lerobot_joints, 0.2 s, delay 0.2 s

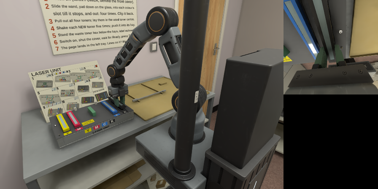R joints -20 17 119 0 44 20, 425 131 94, 0 0 -100, 0 -100 0, 25. Torso joints 496. Base. Camera -308 491 495, 75 -52 -40, -59 -81 -4
{"j1.pos": -19.9, "j2.pos": 17.2, "j3.pos": 118.6, "j4.pos": -0.2, "j5.pos": 44.2, "j6.pos": 19.8, "grip.pos": 27, "t1.pos": 495.8, "forward.pos": 0.0, "left.pos": 0.0, "turn_left.pos": 0.0}

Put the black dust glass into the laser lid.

{"j1.pos": -19.9, "j2.pos": 17.7, "j3.pos": 118.8, "j4.pos": -0.1, "j5.pos": 43.4, "j6.pos": 19.8, "grip.pos": 19, "t1.pos": 495.9, "forward.pos": 0.0, "left.pos": 0.0, "turn_left.pos": 0.0}
